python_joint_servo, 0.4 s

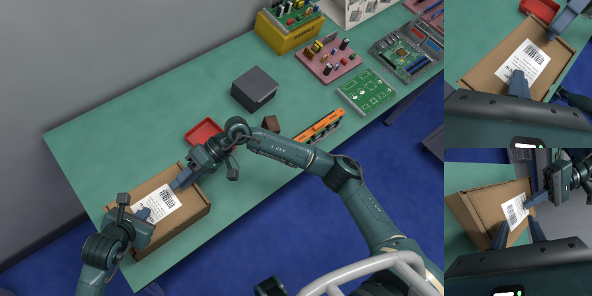R joints 64 23 -59 80 -73 67 -144, 515 36 137, -9 84 -54, -5 53 84, 41. L joints 44 45 -37 111 -109 74 -9, 501 144 107, 37 -53 -76, -82 -57 0, 0. Torso joints 375. Base. Camera 224 169 970, 35 -30 -89, -52 -85 9
right.servo_j([1.123, 0.409, -1.022, 1.388, -1.274, 1.164, -2.507])
right.gripper.move(0.041)
left.servo_j([0.761, 0.788, -0.640, 1.946, -1.899, 1.298, -0.151])
left.gripper.move(0.000)
torso.move(0.375)
base.move(0.000, 0.000, 0.000)

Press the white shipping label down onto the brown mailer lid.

right.servo_j([1.166, 0.552, -0.936, 1.407, -1.172, 1.307, -2.541])
right.gripper.move(0.077)
left.servo_j([0.782, 0.718, -0.666, 1.939, -1.959, 1.324, -0.105])
left.gripper.move(0.001)
